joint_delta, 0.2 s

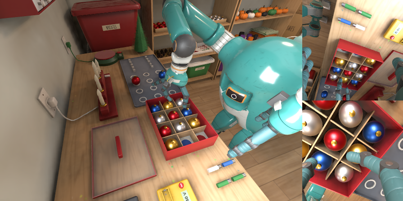R joints 148 51 -101 109 114 -77 133, 447 -47 114, 10 -7 -99, 60 -79 11, 103, tips 0 -68 146, 12 -1 140, -12 105 126. L joints 39 132 12 118 -36 78 57, 370 252 220, 9 -25 -97, 95 33 1, 126, tips 0 75 145, 12 -74 147, -12 -74 147. Torso joints 383. Base. Camera 654 364 534, -20 -70 -69, -95 30 -4

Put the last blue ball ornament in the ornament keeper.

R503594490584471489479501t500499500i500500500m500500500 L500501500500500500500500 B500500500
